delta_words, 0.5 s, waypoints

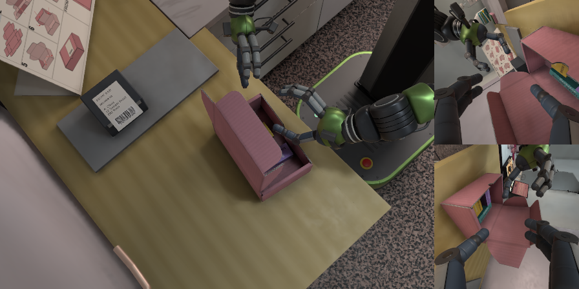R -15 975 479, 9 19 -98, 21 -96 -17, 60, tips 0 -39 146, 12 38 147, -12 38 147. L 62 968 389, -89 13 44, -17 79 -58, 81, tips 0 50 146, 12 -48 146, -12 -48 147. Base. Camera 1996, -8 95 31, 100 9 0

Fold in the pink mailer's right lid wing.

R left 65 away 7 tipaway 3 cw 5 tipright 39 open 1t500499500m500500500 L left 12 down 21 away 48 tipnear 19 ccw 4 tipleft 3 open 1t500500500i500500500m500500500 B499500500
